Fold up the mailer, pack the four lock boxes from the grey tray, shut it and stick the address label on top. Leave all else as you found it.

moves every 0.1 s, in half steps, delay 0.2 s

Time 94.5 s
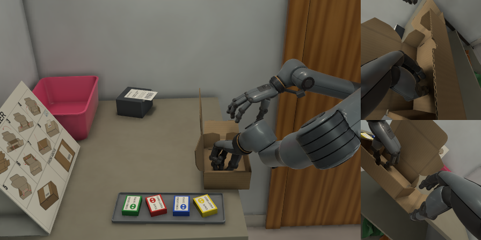C530 R555678552473596495407473474082t517505625i529602625m506606623r481612618e673662569 L527696503470595492541506409017t517470624i525437625m506436625r487460567e565608408

R477492493506468504500t500499500i500498501m500498501r500497501 Li501485502
R479494492506470504500
R486496496503482501500 Lt502511502
Ri500501500 Li501485503
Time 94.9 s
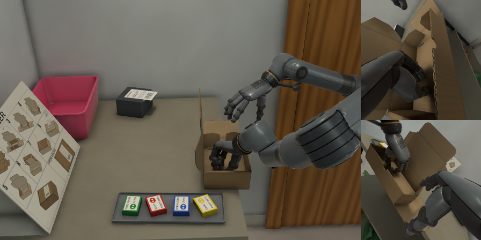C530 R551676550473596493415473454096t517489622i529604624m506605624r482605621e667660577 L527696503470595492541505409018t517471623i525437624m506436625r487460567e565608408

hold
Li501484503
R494504500
Rt500502501i500499501
R486506502499510496500t500510501i499492501m500495500r500495500 Lt502511503
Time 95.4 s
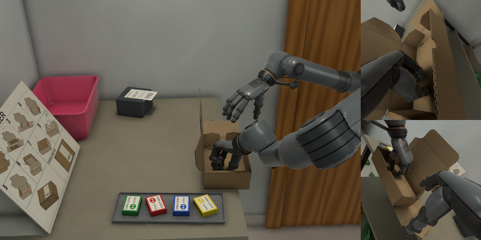C530 R550675549473596492419473447096t517489622i529604624m506605625r482605621e665659581 L527696503470595492541505409019t517471623i525436624m506436625r487460567e565608408

R474510504498522492500t500516501i499486501m500489500r501489500
R466512505499530490500t500511501i499489500m500489500r501489500
R464514505499534490500t500497499m500489500r501489500 Lt502511502
R462514506496536489500t500480495i500496499m500488500r501489500
